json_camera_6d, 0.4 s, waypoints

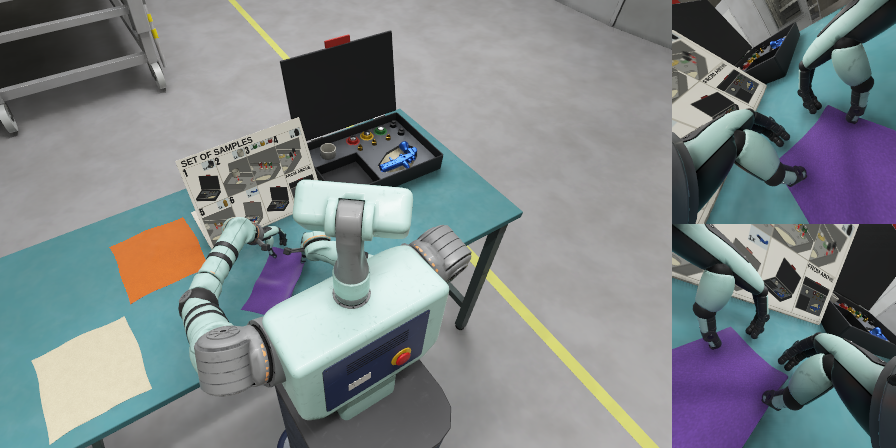R -103 93 1469, -26 62 74, 5 -76 65, 41, tips 12 13 104, 18 66 105, 3 66 105. L -182 79 1482, 24 71 66, -43 69 -58, 41, tips 13 -12 104, 18 -66 105, 4 -66 105. Base. Camera 1180, 0 -66 -75
{"right": {"position": [-0.103, 0.093, 1.469], "rotation": [-0.965, -0.203, -0.169, 0.046, -0.759, 0.649], "gripper": 0.041, "thumb": [0.012, 0.013, 0.104], "index": [0.018, 0.066, 0.105], "middle": [0.003, 0.066, 0.105]}, "left": {"position": [-0.182, 0.079, 1.482], "rotation": [0.870, 0.142, -0.471, -0.429, 0.690, -0.584], "gripper": 0.041, "thumb": [0.013, -0.012, 0.104], "index": [0.018, -0.066, 0.105], "middle": [0.004, -0.066, 0.105]}, "base": [0.000, 0.000, 0.000]}

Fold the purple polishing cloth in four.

{"right": {"position": [-0.104, 0.094, 1.470], "rotation": [-0.965, -0.203, -0.169, 0.046, -0.759, 0.649], "gripper": 0.041, "thumb": [0.012, 0.013, 0.104], "index": [0.018, 0.066, 0.105], "middle": [0.003, 0.066, 0.105]}, "left": {"position": [-0.181, 0.081, 1.484], "rotation": [0.871, 0.142, -0.471, -0.428, 0.689, -0.584], "gripper": 0.041, "thumb": [0.013, -0.014, 0.104], "index": [0.018, -0.066, 0.105], "middle": [0.004, -0.066, 0.105]}, "base": [0.000, 0.000, 0.000]}
